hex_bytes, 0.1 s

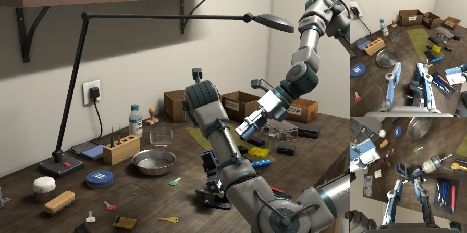R 193 410 1031, -70 71 -4, 52 56 65, 30. L 59 363 1025, 1 53 85, 100 -1 -1, 38. Base. Camera 1471, 0 33 94, 100 1 0

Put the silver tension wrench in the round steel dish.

7E17F483C80B812810B077F27D99437787558A19B8800800800
